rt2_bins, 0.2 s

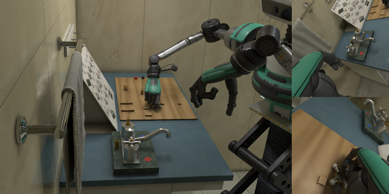R 340 -461 8, -1 0 -100, 44 90 0, 28, tips 16 17 106, 16 77 107, 6 44 74, -10 40 66, -21 39 59. L 531 174 320, 0 0 -100, -49 87 0, 69, tips 15 -4 125, 24 -89 126, 6 -89 126, -10 -40 66, -21 -39 60. Base. Camera 1053 780 669, -43 -81 -39, -89 45 5

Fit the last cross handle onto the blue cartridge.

0 127 128 125 128 128 128 182 128 128 128 128 128 128 128 128 128 128 128 128 128 128 128 128 128 128 128 128 128 71 128 128 128 128 128 128 128 128 128 128 128 128 128 128 128 128 128 128
